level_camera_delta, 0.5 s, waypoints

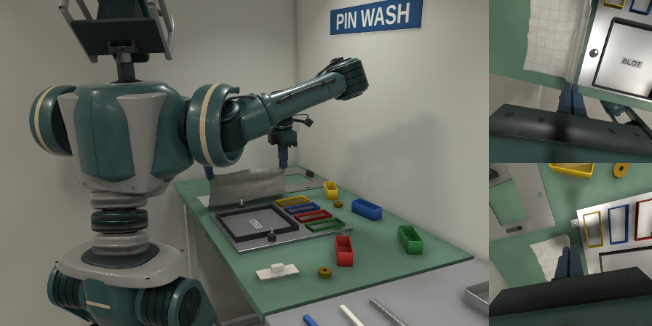R 111 360 1257, 2 99 12, 35 10 -93, 2. L -118 360 1170, 14 98 16, 35 11 -93, 2. Base. Camera 484, -1 27 96, 100 4 0

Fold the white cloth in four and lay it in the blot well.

R497501509498501498498 L494503509496500500499 B500500500
